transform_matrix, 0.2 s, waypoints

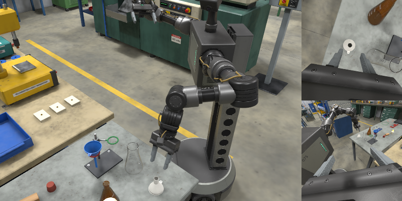R 410 -85 453, -19 89 -40, 96 26 12, 110. L 363 678 134, 23 26 -94, 78 -62 2, 54. Camera 412 1395 955, -2 -81 -58, -100 2 0
right matrix: -0.215 0.958 -0.192 0.410 0.364 0.261 0.894 -0.085 0.906 0.123 -0.404 0.453; gripper: 0.110
left matrix: 0.574 0.785 0.234 0.363 0.739 -0.619 0.265 0.678 0.352 0.021 -0.936 0.134; gripper: 0.054

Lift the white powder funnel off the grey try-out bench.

right matrix: -0.216 0.957 -0.192 0.410 0.363 0.261 0.894 -0.085 0.906 0.123 -0.404 0.454
left matrix: 0.539 0.822 0.184 0.365 0.779 -0.570 0.262 0.691 0.320 0.002 -0.947 0.119
